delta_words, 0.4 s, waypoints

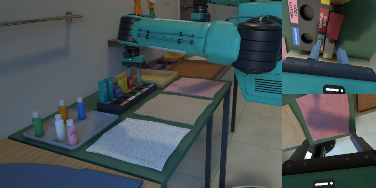R 270 185 1270, 0 100 0, 57 0 82, 110. L -52 368 1271, 0 100 0, -88 0 48, 40. Base. Camera 1173, -2 33 94, 100 6 0

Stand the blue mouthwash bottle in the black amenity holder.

R right 0 tipaway 0 L right 1 up 11 tipaway 0 open 6 B500500500
